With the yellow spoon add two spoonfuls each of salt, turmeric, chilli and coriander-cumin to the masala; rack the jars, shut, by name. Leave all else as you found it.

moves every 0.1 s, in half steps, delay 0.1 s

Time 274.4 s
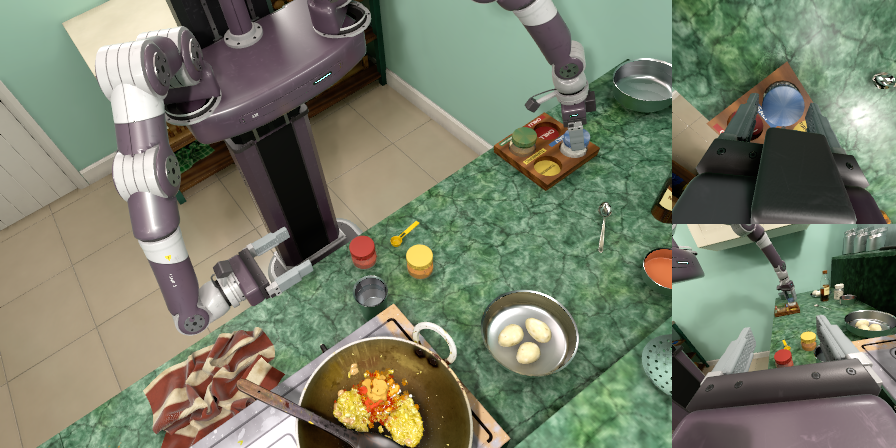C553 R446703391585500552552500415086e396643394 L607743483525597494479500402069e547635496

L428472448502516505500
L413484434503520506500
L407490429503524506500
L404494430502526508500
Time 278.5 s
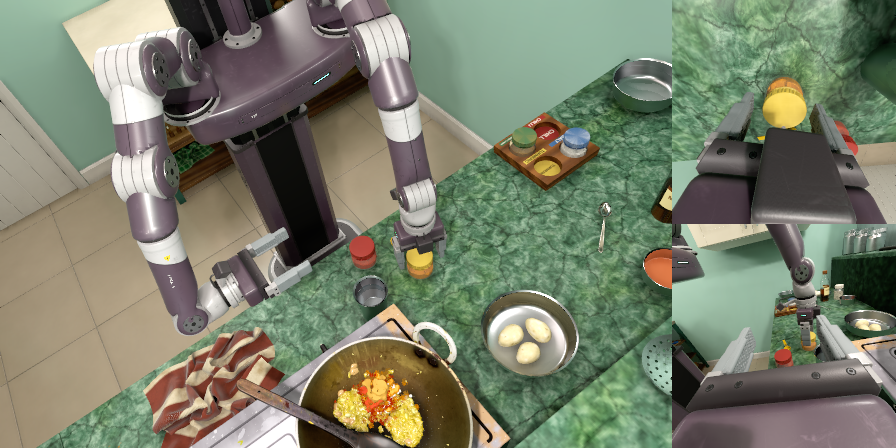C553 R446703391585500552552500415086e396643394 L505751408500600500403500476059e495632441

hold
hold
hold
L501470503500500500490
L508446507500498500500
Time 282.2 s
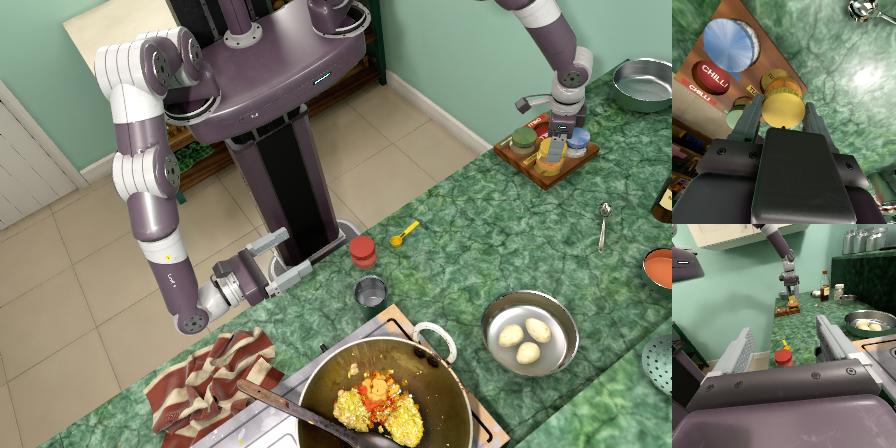C553 R446702391585500552552500415086e396643394 L589741471499600500472499404057e546632486

L499524502
L496518498
L497508501
L499500502
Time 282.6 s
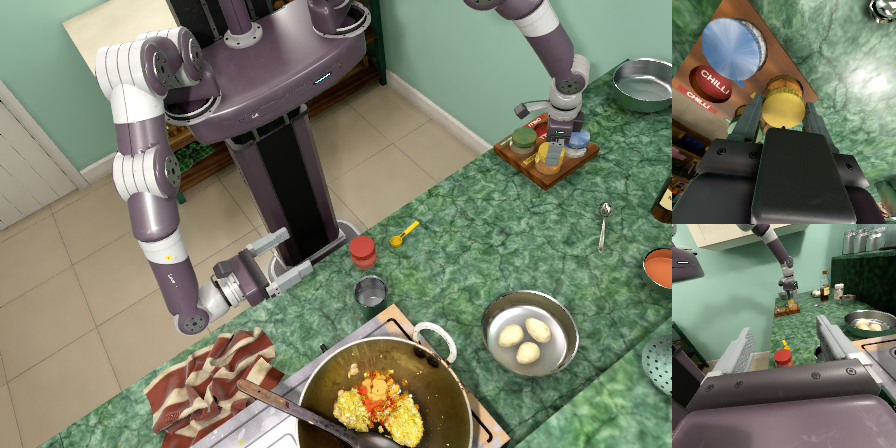C553 R446703391585500552552500415086e396643394 L590746471499600500472500404057e546636486

hold
hold
L497506501
L497514501501500498512
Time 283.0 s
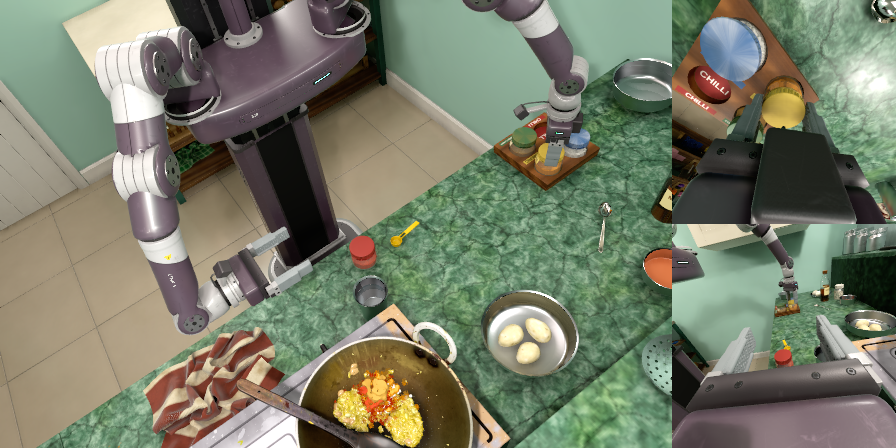C553 R446703391585500552552500415086e396643394 L590746472500600500472500404057e546637486

hold
hold
L499498502
hold
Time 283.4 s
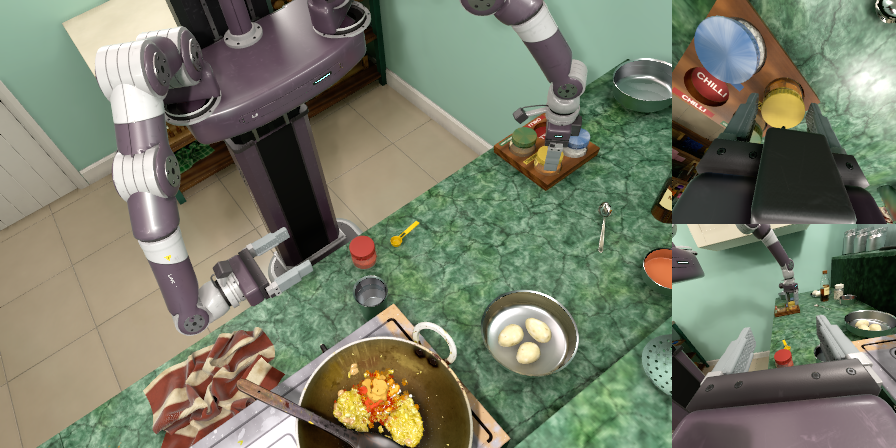C553 R446703391585500552552500415086e396643394 L590748472500600500472501404069e546638486

hold
L497474501
L493448501
L474436502500502500500
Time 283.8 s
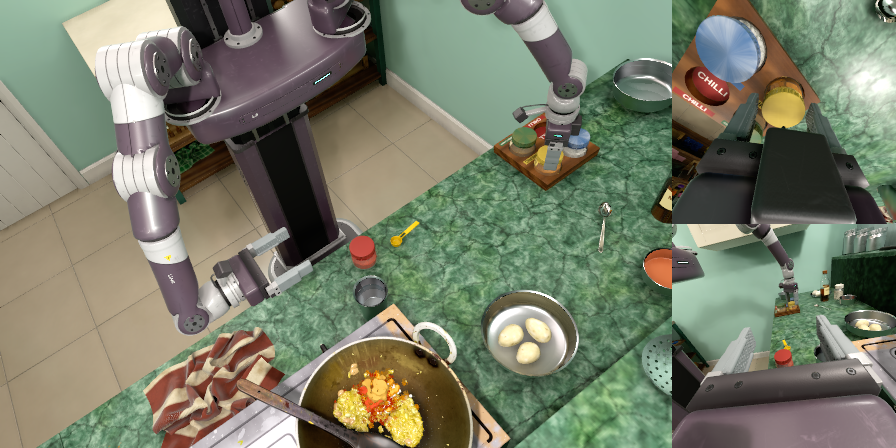C553 R446703391585500552552500415086e396643394 L590747472500600500472501404069e546636486

L451438503500504500500
L419460502499506502500
L394486502499510502500
L386500497500514500500
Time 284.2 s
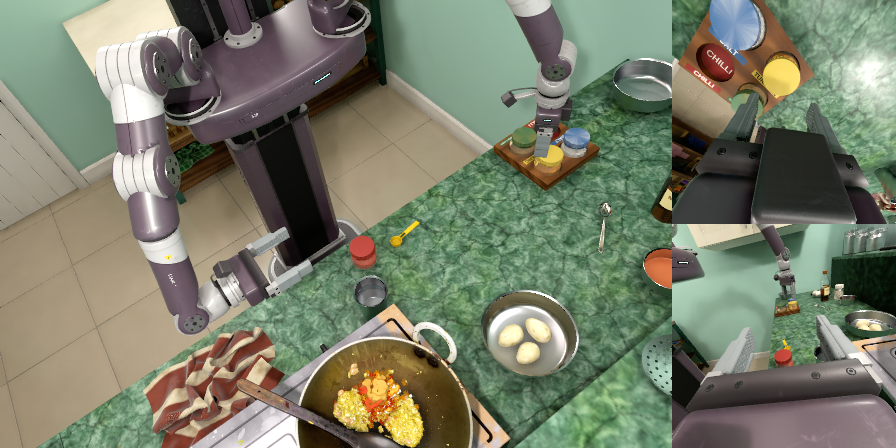C553 R446703391585500552552500415086e396643394 L580735471501600500469500405069e541620486

L384502487502516501500
L387502473501522503500
L391502461501528503500
L396502453499532502500
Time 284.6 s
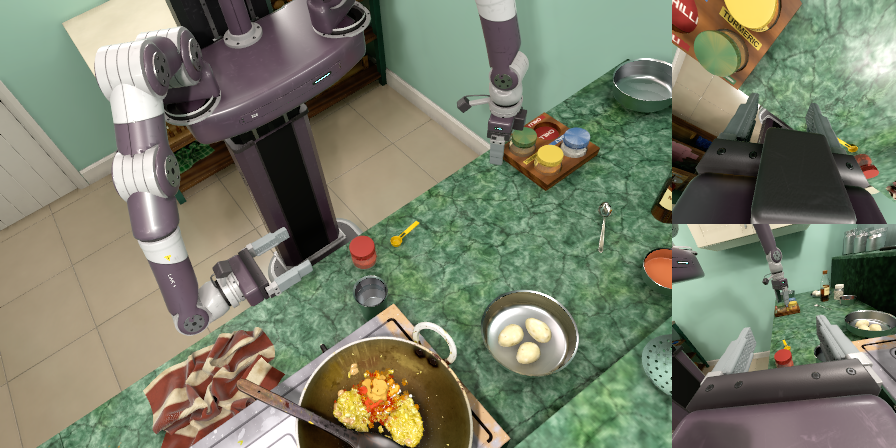C553 R446703391585500552552500415086e396643394 L555735468501600500457501410069e533612479

L397502446499534502513
L399502443499536502500
L399502443499540502500
L399502443500540500500
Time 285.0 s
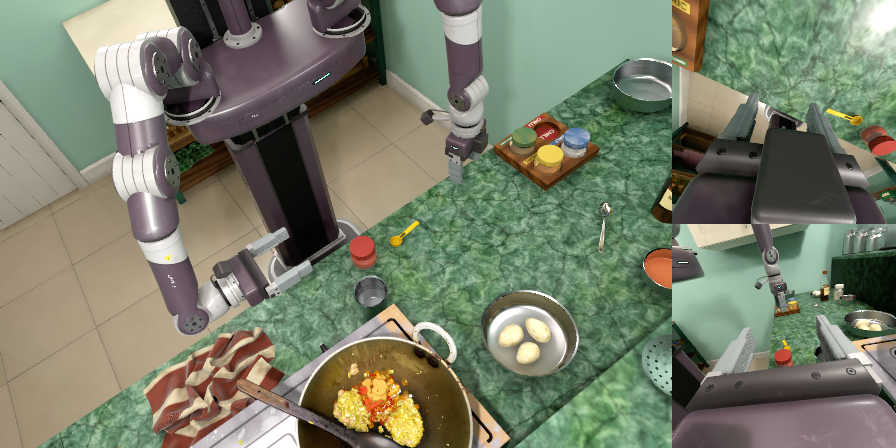C553 R446703391585500552552500415086e396643394 L531736454501600500433501426069e517610464

L399502443500540500500
L399502443499542502500
L398504445499542502500
L398504445499542502500
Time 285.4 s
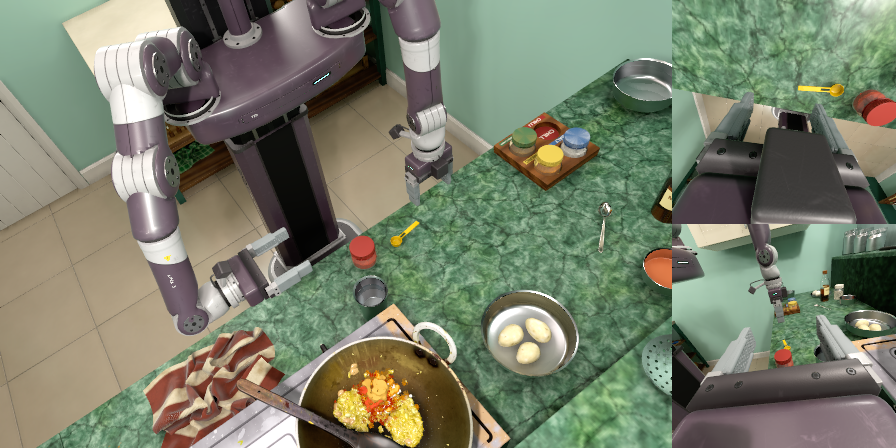C553 R446703391585500552552500415086e396643394 L509736441501600501414501450082e500611453

L399502443499540502500
L399502443499538502500
L399502443499538502500
L402502447499534502500
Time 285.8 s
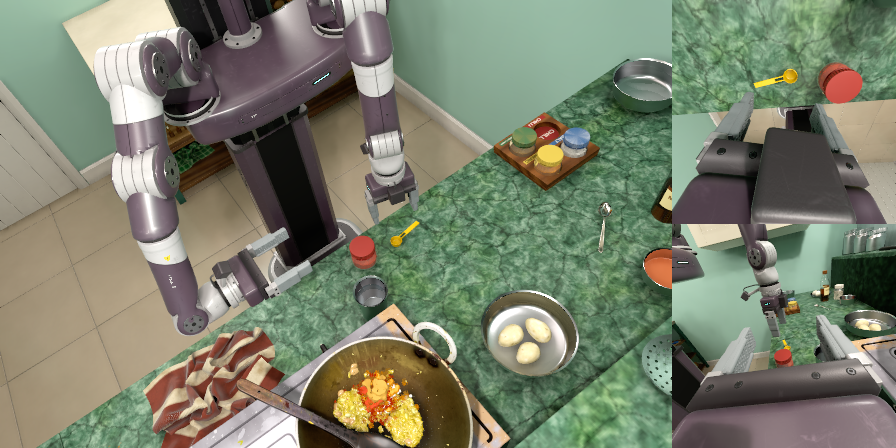C553 R446703391585500552552500415086e396643394 L488737428501600501403501477082e482613446

L410504451499530502500
L438516467499520502500
L468526483499510502500
L489518494
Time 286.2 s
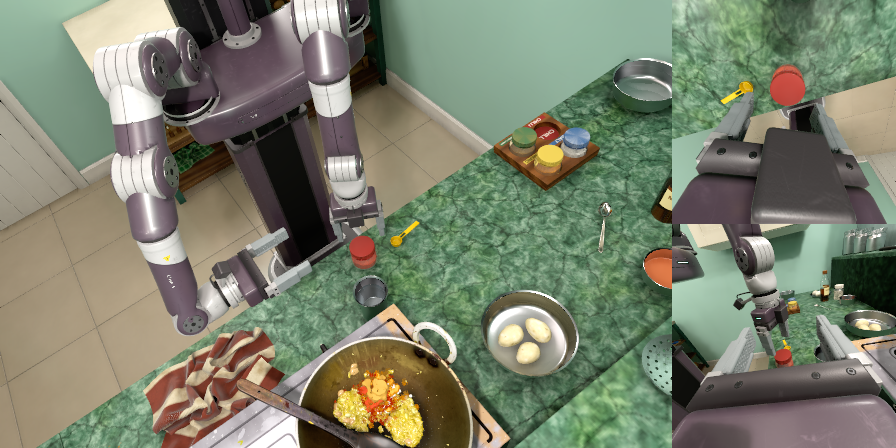C553 R446703391585500552552500415086e396643394 L472740419501600501400501496082e471618443

hold
hold
hold
hold
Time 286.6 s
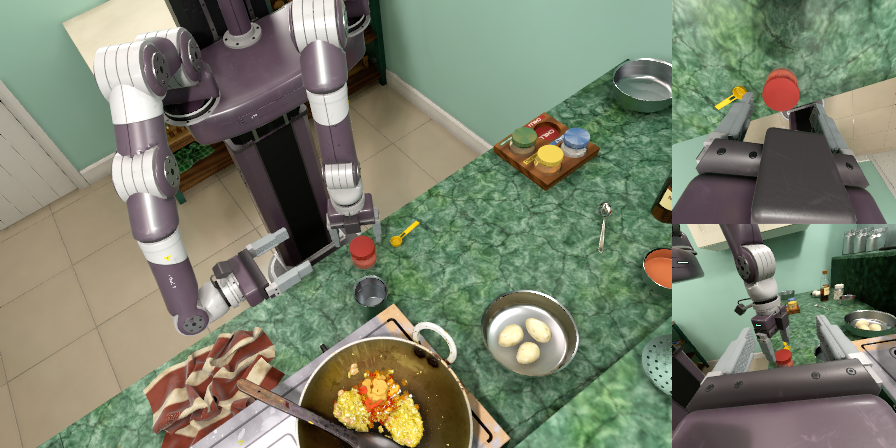C553 R446703391585500552552500415086e396643394 L471742419501600500400501496082e471618443

hold
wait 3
L503500504
hold
hold
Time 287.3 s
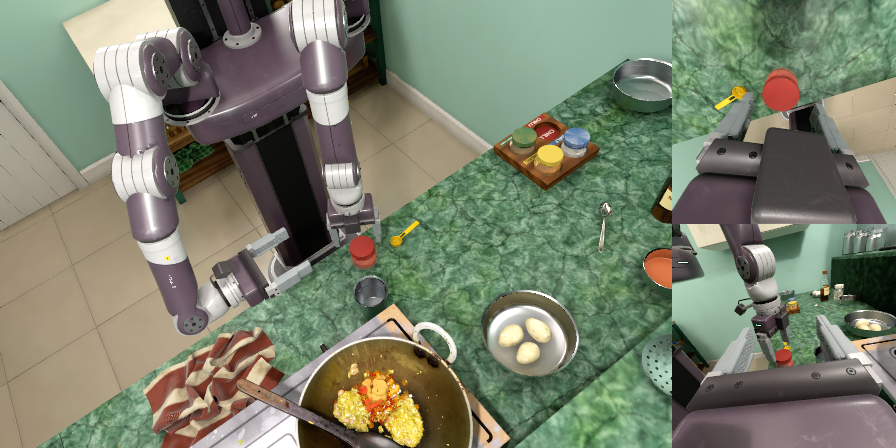C553 R446703391585500552552500415086e396643394 L472742419501600500400501496082e471618443

hold
L506516501499498502500
L510536499
L508542498
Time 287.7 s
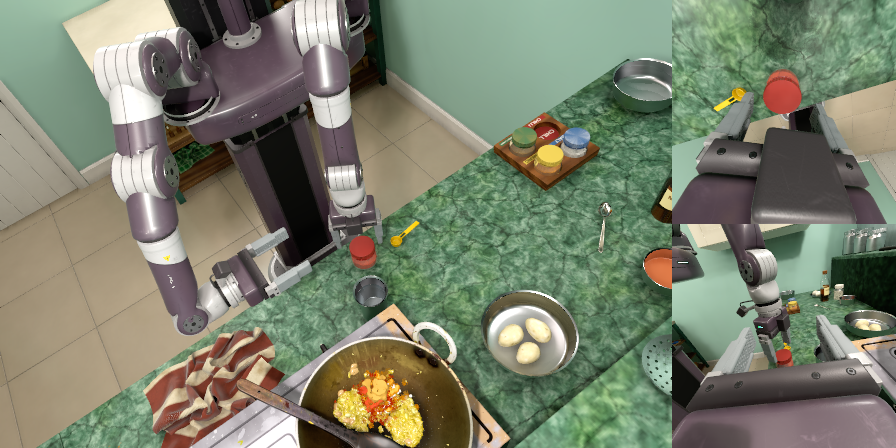C553 R446703391585500552552500415086e396643394 L473746418500600500400500496082e472622442

L504536500
L501520503
hold
L500498504
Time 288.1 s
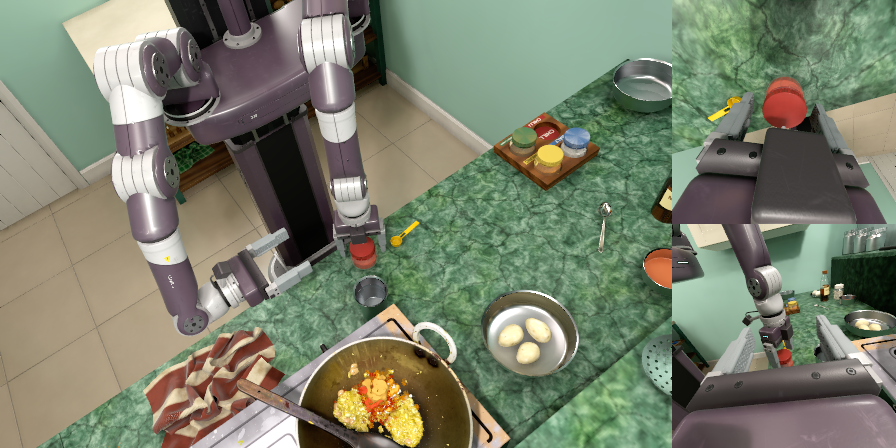C553 R446703391585500552552500415086e396643394 L473751418500600500400500496082e473627441

L501498503500498500468
hold
hold
hold
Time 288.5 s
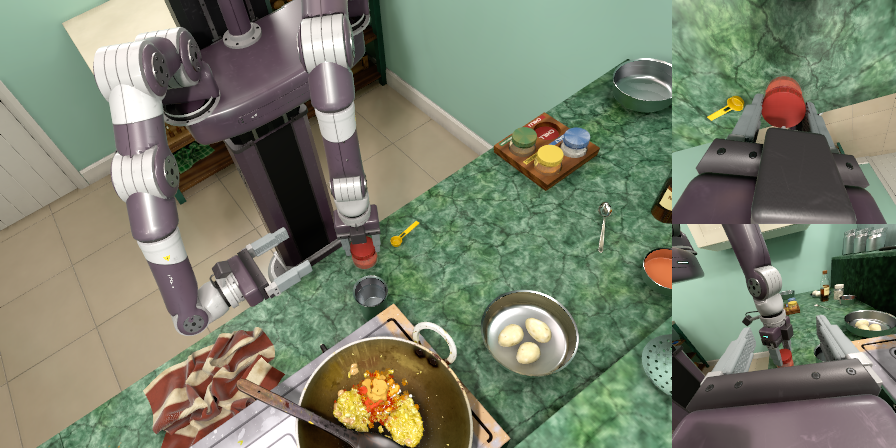C553 R446703391585500552552500415086e396643394 L473751418500600500400500495057e473627441

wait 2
L501474503498500499490
L508448507
L537444524500490500500
L570454543502478501500
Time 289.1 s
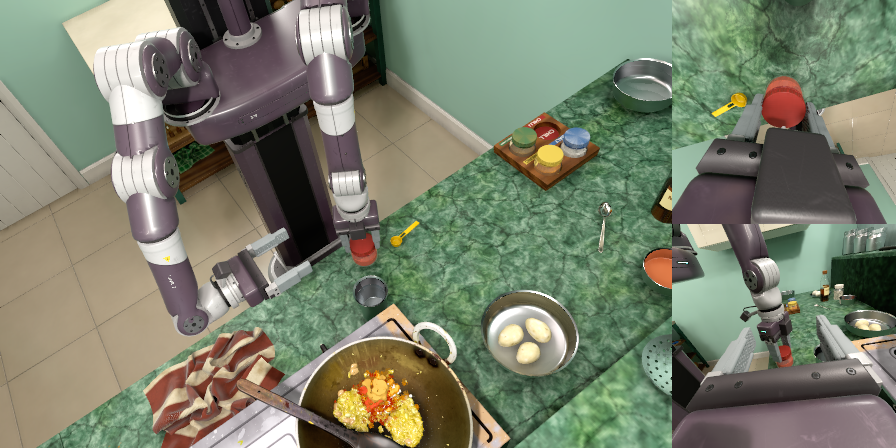C553 R446703390585500552552500415086e396643394 L475744419500600499400500494057e475619443

L592466552502472501500
L602478555501468498500
L603484558501464498500
L603484558501462498500
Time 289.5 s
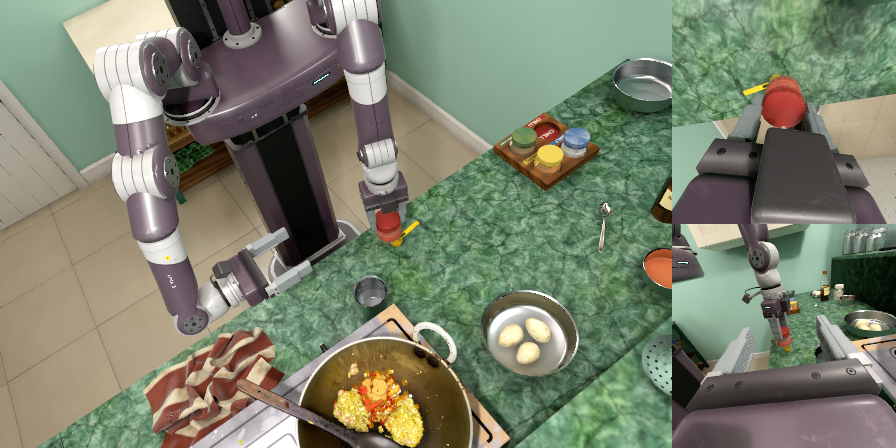C553 R446703391585500552552500415086e396643394 L494738430500600500404500472057e492612449

L603484558501462498500
L603484558500462500500
L605484559500462500500
L605482559501462498500
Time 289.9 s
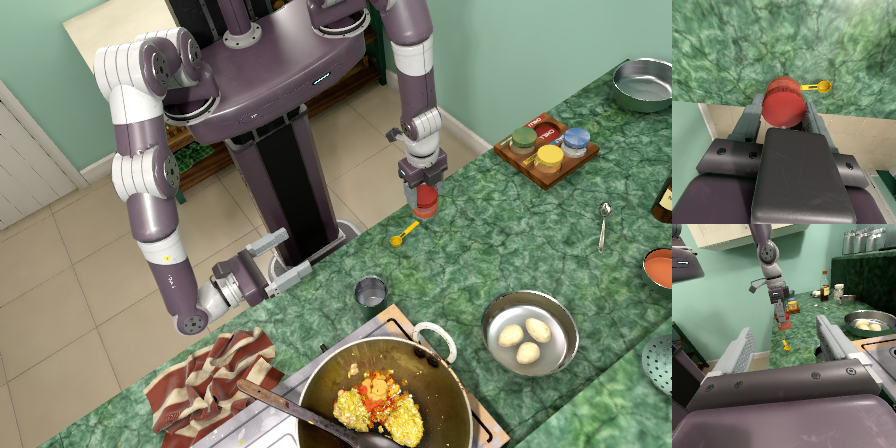C553 R446703391585500552552500415086e396643394 L516734442499600499416499446057e510608458

L603484558501462498500
L603484558503462499500
L605484559503464499500
L605484559501468498500
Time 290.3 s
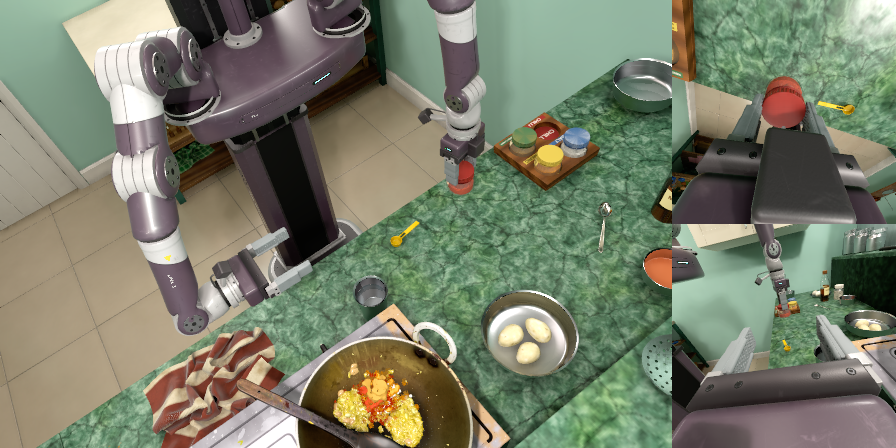C553 R446703391585500552552500415086e396643394 L538731455499600500435499424057e524607471

L603482558501470498500
L604482556501470498500
L604484556501472498500
L604484556501474498500
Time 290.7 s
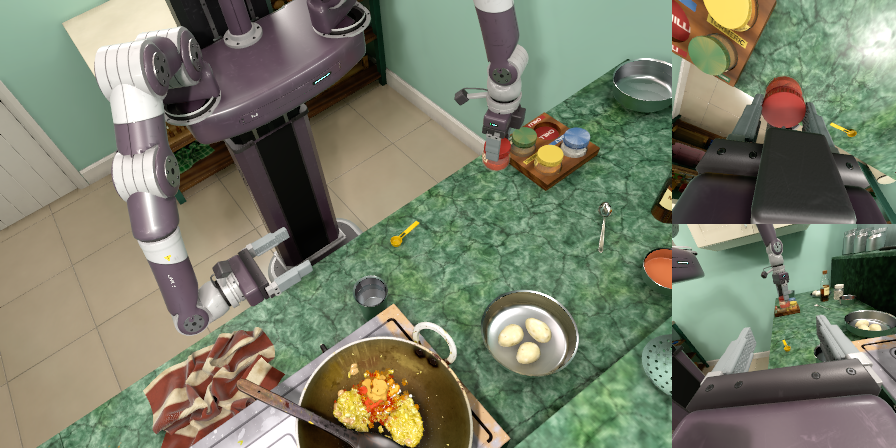C553 R446703391585500552552500415086e396643394 L561727467499600500454499411057e534607483

L601484557501478498500
L594484553501480498500
L573486542501486498500
L550490529501490498500
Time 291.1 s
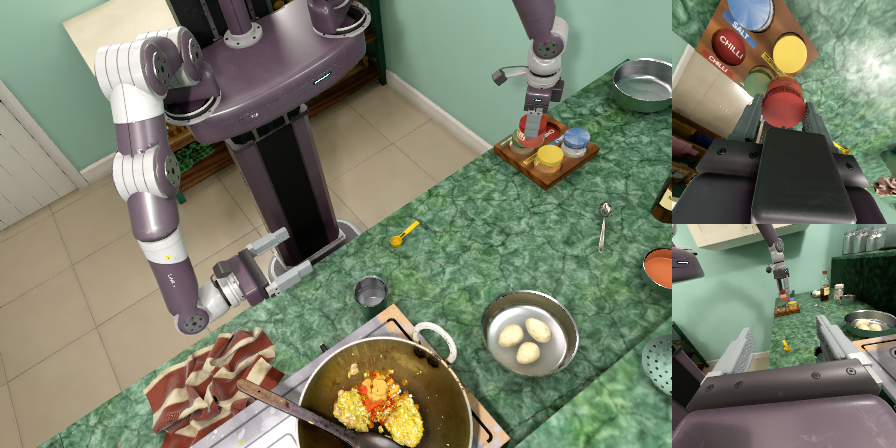C553 R446703391585500552552500415086e396643394 L579725478500600500467500406057e540610490

L525494516
hold
hold
hold
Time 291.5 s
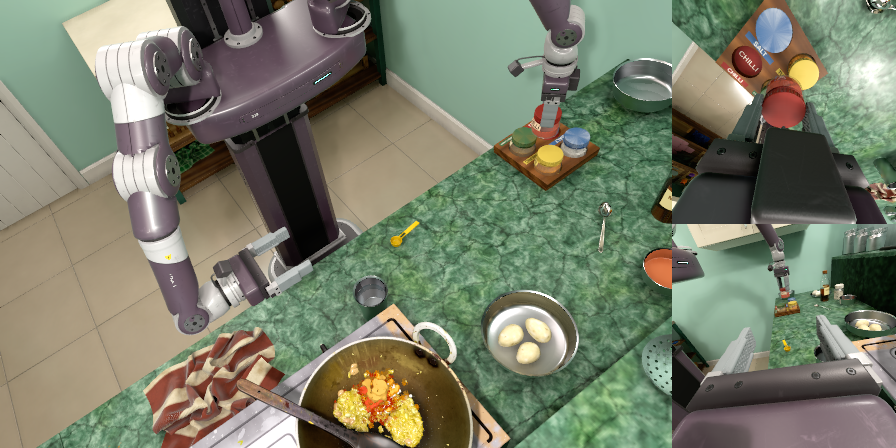C553 R446703391585500552552500415086e396643394 L586724482500600500471500404057e543612493

hold
hold
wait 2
L496498500
hold
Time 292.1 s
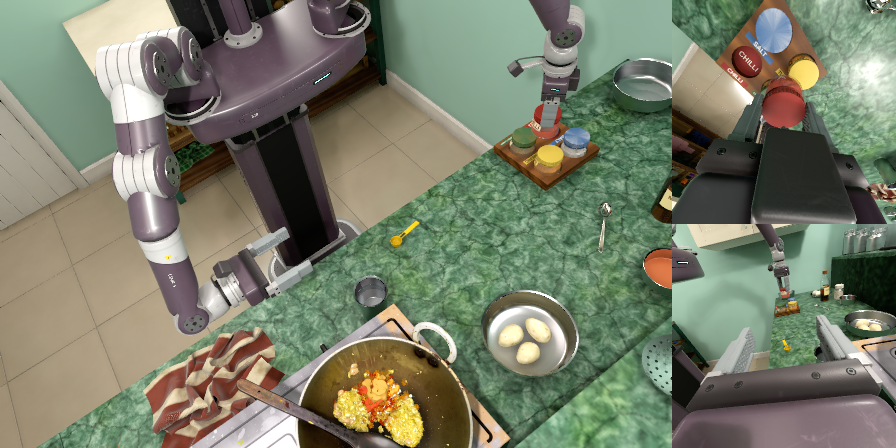C553 R446703391585500552552500415086e396643394 L586724481500600500471500404057e543612493

hold
hold
L508504518
L517514539500498500500
L529524559498496499500
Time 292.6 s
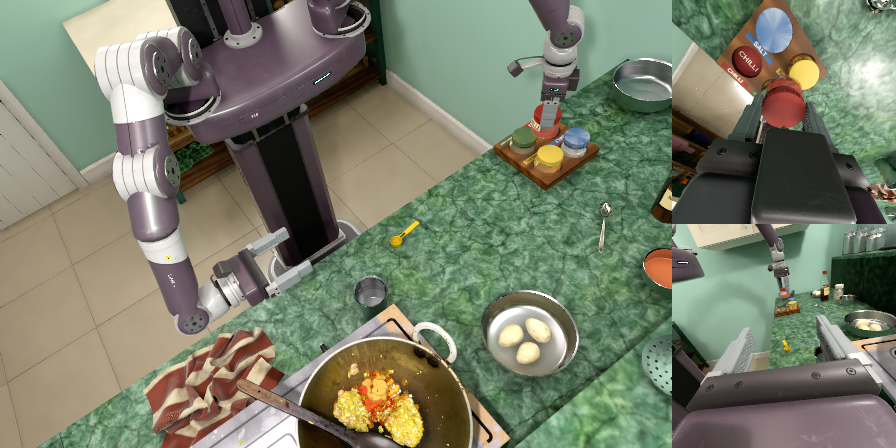C553 R446703391585500552552500415086e396643394 L587725484500600500471500404057e544614495

L538530573498496499500
L536544572
L527556560501502498500
L514558533
